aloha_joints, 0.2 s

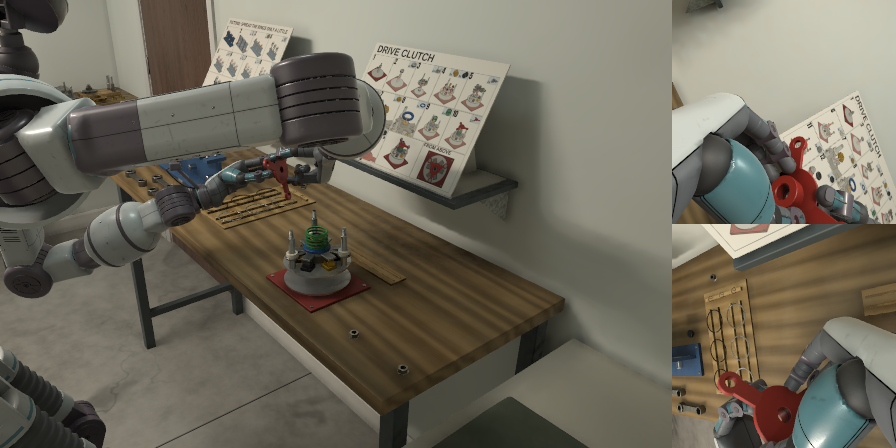R joints -47 131 55 106 146 -44 61, 626 -48 229, -53 81 -26, 56 11 -82, 41, tips 23 16 153, 21 99 154, 9 56 78. L joints 21 18 -31 130 -39 -29 145, 608 -22 223, 56 -79 24, -81 -58 -2, 36, tips 21 -28 153, 33 -85 155, 9 -85 155. Torso joints 491. Base. Camera -63 -1185 702, 54 73 -42, 80 -60 0
[0.374, 0.306, -0.545, 2.277, -0.686, -0.506, 2.530, 0.31, 0.021, -0.028, 0.153, 0.033, -0.085, 0.155, 0.009, -0.085, 0.155, -0.821, 2.289, 0.967, 1.848, 2.552, -0.774, 1.070, 0.34, 0.023, 0.016, 0.153, 0.021, 0.099, 0.154, 0.009, 0.056, 0.078, 0.491, 0.000, 0.000, 0.000]

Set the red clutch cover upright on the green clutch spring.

[0.373, 0.306, -0.545, 2.278, -0.686, -0.506, 2.530, 0.23, 0.021, -0.032, 0.153, 0.033, -0.079, 0.155, 0.009, -0.079, 0.155, -0.821, 2.289, 0.967, 1.849, 2.552, -0.774, 1.070, 0.22, 0.024, 0.033, 0.151, 0.024, 0.081, 0.152, 0.009, 0.056, 0.078, 0.491, 0.000, 0.000, 0.000]
